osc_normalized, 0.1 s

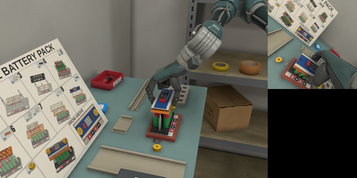R 454 -91 100, 0 -1 -100, 100 5 0, 50, tips 15 14 124, 24 78 125, 6 78 125, -10 42 56, -22 42 51. Base. Camera 289 666 517, 30 -85 -44, -94 -33 0

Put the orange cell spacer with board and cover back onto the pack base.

[0.001, 0.000, -0.019, 0.000, 0.000, 0.000, 0.27, 0.000, 0.000, 0.000, 0.000, 0.000, 0.000, 0.000, 0.000, 0.000, 0.000, 0.000, 0.000, 0.000, 0.000, 0.000, 0.000, 0.000, 0.000]
